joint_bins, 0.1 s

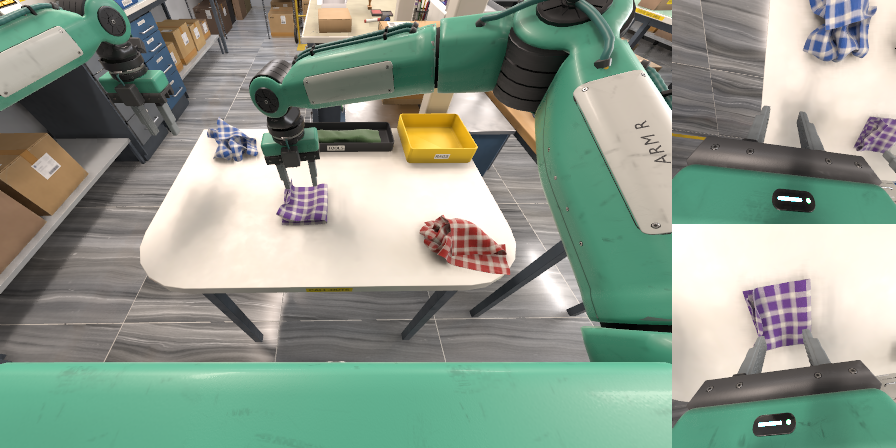R joints 109 2 -109 83 111 -79 72, 565 85 91, 0 -8 -100, 6 -99 8, 54. L joints 102 52 -93 77 95 -98 25, 672 414 160, 0 0 -100, 0 -100 0, 41. Torso joints 525. Base. Head 0 52. Camera 131 2 488, 61 0 -79, 0 -100 0

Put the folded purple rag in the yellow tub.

127 136 128 135 126 132 128 131 128 128 128 128 128 128 128 95 128 128 128 128 128 128
